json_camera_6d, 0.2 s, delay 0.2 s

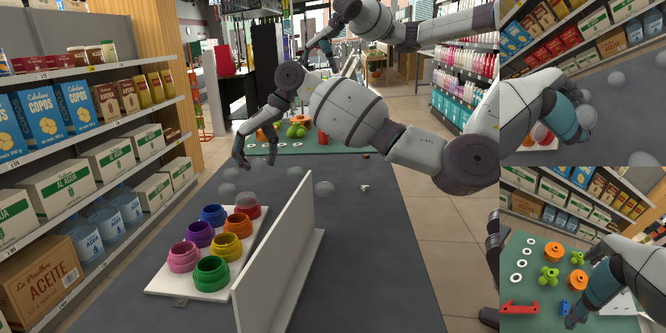R 280 -392 1310, 12 93 35, -80 -12 58, 119, tips 21 -14 152, 30 130 154, 6 130 155. L 25 -15 935, 12 93 34, 99 -13 0, 49, tips 21 -23 153, 30 -93 155, 6 -91 154. Base. Camera 402, -12 -93 -35
{"right": {"position": [0.280, -0.392, 1.310], "rotation": [-0.582, 0.351, -0.733, -0.804, -0.118, 0.582], "gripper": 0.119, "thumb": [0.021, -0.014, 0.152], "index": [0.030, 0.130, 0.154], "middle": [0.006, 0.130, 0.155]}, "left": {"position": [0.025, -0.015, 0.935], "rotation": [-0.039, -0.341, 0.939, 0.992, -0.126, -0.004], "gripper": 0.049, "thumb": [0.021, -0.023, 0.153], "index": [0.030, -0.093, 0.155], "middle": [0.006, -0.091, 0.154]}, "base": [0.000, 0.000, 0.000]}

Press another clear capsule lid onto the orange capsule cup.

{"right": {"position": [0.280, -0.393, 1.310], "rotation": [-0.582, 0.352, -0.733, -0.804, -0.118, 0.583], "gripper": 0.119, "thumb": [0.021, -0.014, 0.152], "index": [0.030, 0.130, 0.154], "middle": [0.006, 0.130, 0.155]}, "left": {"position": [-0.001, 0.006, 0.835], "rotation": [0.086, -0.359, 0.930, 0.989, -0.084, -0.124], "gripper": 0.049, "thumb": [0.021, -0.022, 0.153], "index": [0.030, -0.092, 0.155], "middle": [0.006, -0.092, 0.154]}, "base": [0.000, 0.000, 0.000]}
